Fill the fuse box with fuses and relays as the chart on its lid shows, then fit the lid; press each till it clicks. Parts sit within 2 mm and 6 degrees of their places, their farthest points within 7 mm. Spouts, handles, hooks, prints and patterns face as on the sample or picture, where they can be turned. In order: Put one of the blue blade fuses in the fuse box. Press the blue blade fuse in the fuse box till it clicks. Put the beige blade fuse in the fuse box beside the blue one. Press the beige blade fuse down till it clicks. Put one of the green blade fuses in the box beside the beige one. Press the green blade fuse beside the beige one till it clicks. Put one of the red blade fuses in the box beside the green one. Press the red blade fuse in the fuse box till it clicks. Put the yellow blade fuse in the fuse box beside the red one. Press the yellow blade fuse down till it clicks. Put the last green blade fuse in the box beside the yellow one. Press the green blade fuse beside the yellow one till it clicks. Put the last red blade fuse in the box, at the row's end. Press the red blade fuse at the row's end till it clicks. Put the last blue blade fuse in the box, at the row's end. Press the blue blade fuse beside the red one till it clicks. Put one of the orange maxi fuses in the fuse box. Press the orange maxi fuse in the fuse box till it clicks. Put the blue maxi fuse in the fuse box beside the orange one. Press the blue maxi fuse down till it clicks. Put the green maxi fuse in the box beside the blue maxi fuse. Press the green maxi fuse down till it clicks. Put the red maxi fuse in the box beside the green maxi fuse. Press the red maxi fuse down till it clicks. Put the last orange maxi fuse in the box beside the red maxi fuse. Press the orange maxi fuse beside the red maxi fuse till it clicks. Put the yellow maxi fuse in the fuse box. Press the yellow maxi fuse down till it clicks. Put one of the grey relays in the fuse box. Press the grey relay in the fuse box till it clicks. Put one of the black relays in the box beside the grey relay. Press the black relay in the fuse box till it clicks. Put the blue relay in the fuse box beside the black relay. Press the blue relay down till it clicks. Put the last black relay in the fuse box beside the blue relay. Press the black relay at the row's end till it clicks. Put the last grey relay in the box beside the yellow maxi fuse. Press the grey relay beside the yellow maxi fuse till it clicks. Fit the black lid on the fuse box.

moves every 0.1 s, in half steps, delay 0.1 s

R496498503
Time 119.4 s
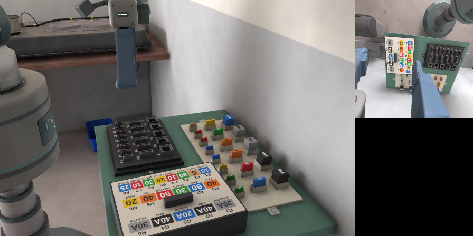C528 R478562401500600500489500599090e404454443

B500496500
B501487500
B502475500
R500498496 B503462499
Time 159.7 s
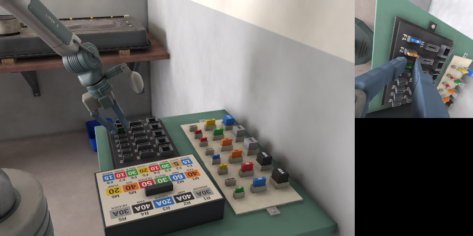C528 R461628467537592512589461525018e391503410

R499500497499500502510
R499498497499500502509
R496496498500500500500
R496496498
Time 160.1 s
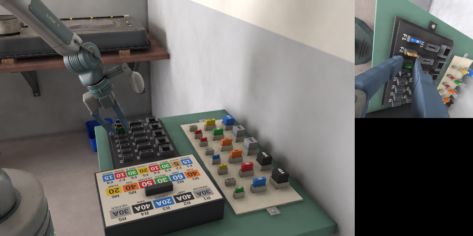C528 R461629467536593512589462525028e391503410

hold
hold
R499484497
R497472496
R485474494
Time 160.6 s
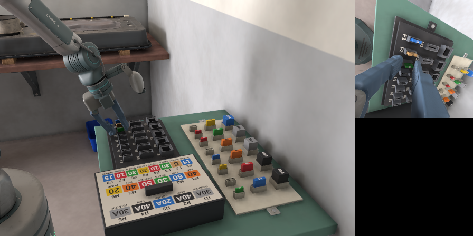C528 R461628467536592512589462525028e390503409

R475490491
R479502493
R489508494
R496514498
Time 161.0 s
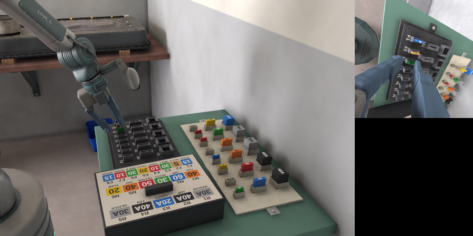C528 R457625466537592512589462525028e387502406

R498520499
R498522499
R498528499
R498530499
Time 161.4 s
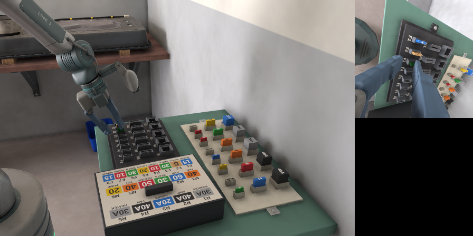C528 R457627466537592512589461525028e388502407

hold
hold
R498504499
R501482498
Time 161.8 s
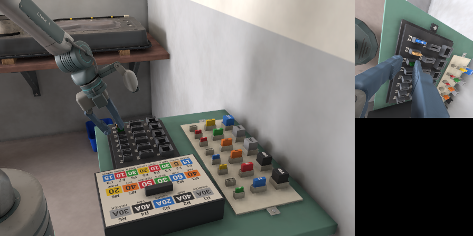C528 R457627466538591513588460525028e388502407

R513470500
R531468501
R560478503499500502500
R586486505
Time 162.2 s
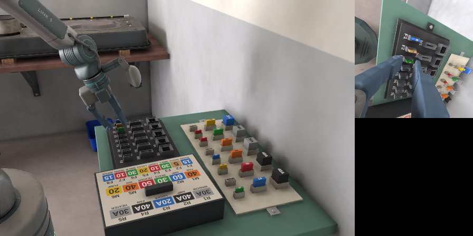C528 R460623466536592512589462525028e387502406

R601492507499500502500
R608496506
R608500506500500500500
R608502506498500499500
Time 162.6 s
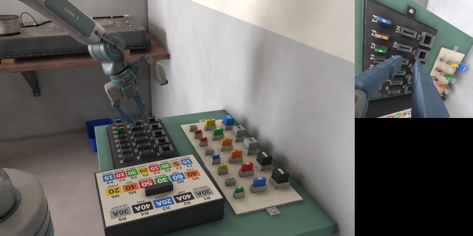C528 R480621468535593511590464526028e398504413

R608504506498500499500
R608506506500500500500
R608508506500500500500
R605510507500500500500
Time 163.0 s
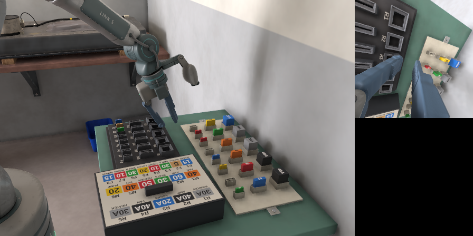C528 R502623470533594510590465526028e414510420

R588512504
R566514504
R536510501
R516506500
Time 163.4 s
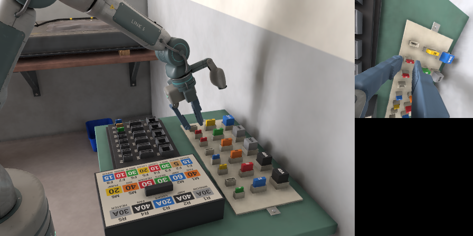C528 R521626471532594510590466526028e428517425

hold
hold
R498498499500500500500
hold
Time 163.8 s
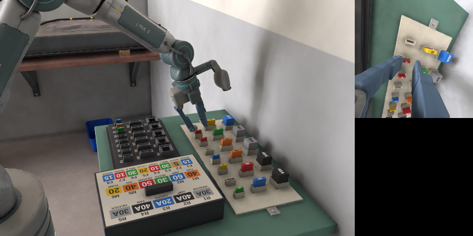C528 R523627471533594510590465526028e429518425

hold
R496510498
R496522498
R495526497498500499500
